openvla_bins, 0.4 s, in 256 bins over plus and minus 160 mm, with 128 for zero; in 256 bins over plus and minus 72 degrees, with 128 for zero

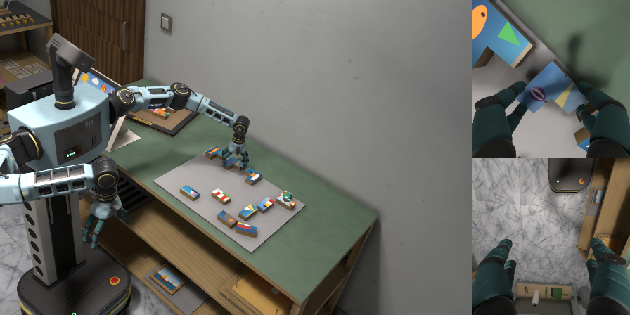R -386 216 1318, -15 79 59, 56 -43 71, 112, tips 19 -66 131, 19 66 131, -19 66 131, -19 -66 131. L -11 28 2089, -16 78 61, 99 9 14, 74, tips 19 45 131, 19 -45 131, -19 -45 131, -19 46 131. Base. Camera 1301, 15 -79 -59

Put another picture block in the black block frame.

128 128 128 128 128 128 255 128 128 128 128 128 128 128 128 128 128 128 128 128 104 117 128 131 130 135 128 128 128 128 128 128 128 128 128 128 128 128 128 128 128
